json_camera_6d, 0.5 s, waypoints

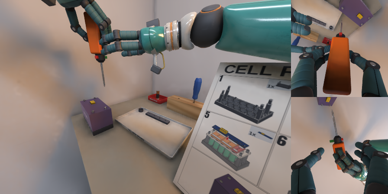R -86 -139 292, -93 3 36, -34 22 -91, 79, tips 0 -49 146, 12 47 147, -12 47 147. L -150 -178 309, 18 57 80, -95 -10 28, 36, tips 0 27 145, 12 -26 146, -12 -26 146. Base. Head 33 20. Camera 266, 0 -94 -34
{"right": {"position": [-0.086, -0.139, 0.292], "rotation": [0.110, 0.974, 0.197, -0.342, 0.223, -0.913], "gripper": 0.079, "thumb": [0.000, -0.049, 0.146], "index": [0.012, 0.047, 0.147], "middle": [-0.012, 0.047, 0.147]}, "left": {"position": [-0.150, -0.178, 0.309], "rotation": [-0.243, 0.816, -0.525, -0.953, -0.100, 0.285], "gripper": 0.036, "thumb": [0.000, 0.027, 0.145], "index": [0.012, -0.026, 0.146], "middle": [-0.012, -0.026, 0.146]}, "base": [0.000, 0.000, 0.000], "head": [0.576, 0.347]}

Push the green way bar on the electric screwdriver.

{"right": {"position": [-0.109, -0.140, 0.299], "rotation": [0.057, 0.972, 0.229, -0.285, 0.236, -0.929], "gripper": 0.079, "thumb": [0.000, -0.049, 0.146], "index": [0.012, 0.048, 0.147], "middle": [-0.012, 0.048, 0.146]}, "left": {"position": [-0.173, -0.179, 0.297], "rotation": [-0.225, 0.812, -0.539, -0.961, -0.092, 0.261], "gripper": 0.021, "thumb": [0.000, -0.004, 0.132], "index": [0.012, -0.003, 0.139], "middle": [-0.012, -0.002, 0.138]}, "base": [0.000, 0.000, 0.000], "head": [0.574, 0.347]}
